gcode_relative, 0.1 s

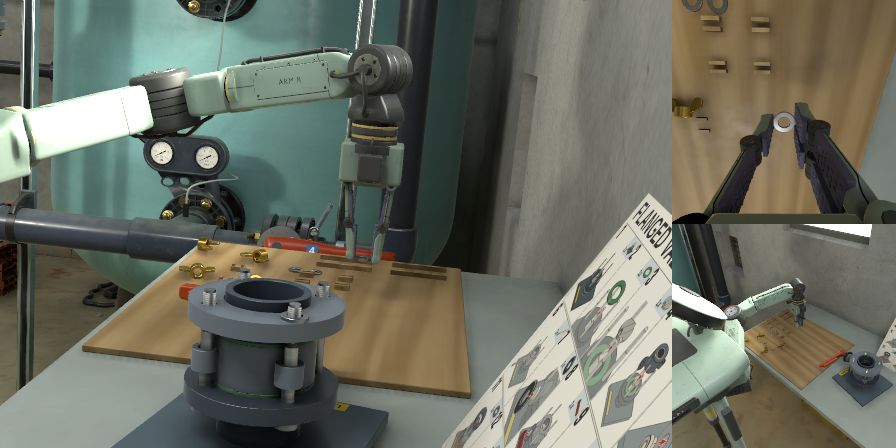R 761 164 89, 0 0 -100, 100 1 0, 22. Base. Camera 827 -1082 376, -9 98 -20, 99 10 8

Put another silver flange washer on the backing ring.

G91 G1 X-1.0 Y-28.0 Z6.1 A-0.1 B-0.1 C-2.4 S19.1
